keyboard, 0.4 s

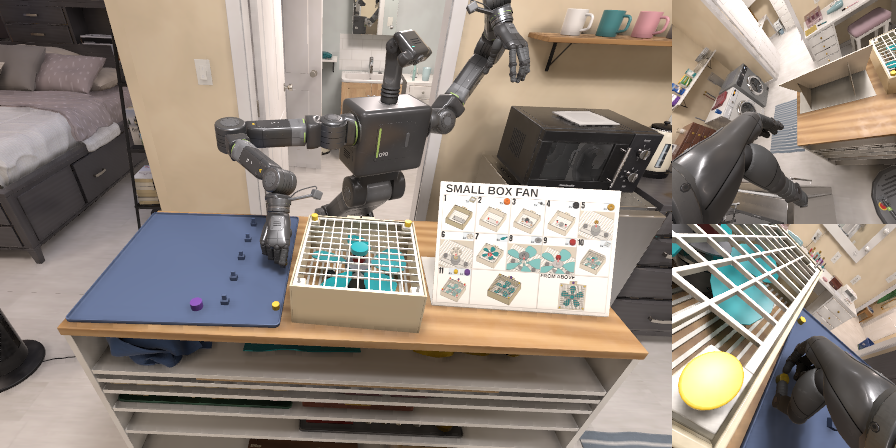R -124 630 767, 0 100 0, 0 0 -100, 5, tips 18 32 107, 18 59 108, 7 44 67, -10 41 60, -21 40 55. L 505 198 1161, 0 100 0, -39 0 92, 96, tips 15 12 123, 21 -106 124, 4 -106 125, -13 -107 122, -28 -104 102. Base. Camera 640, 2 55 84, 100 -3 0

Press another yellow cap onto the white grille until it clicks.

R> d4 r48 s13 x5 thumb 0 -2 1 index 0 3 2 middle 0 0 -2 ring 0 1 -1 little -1 1 -3
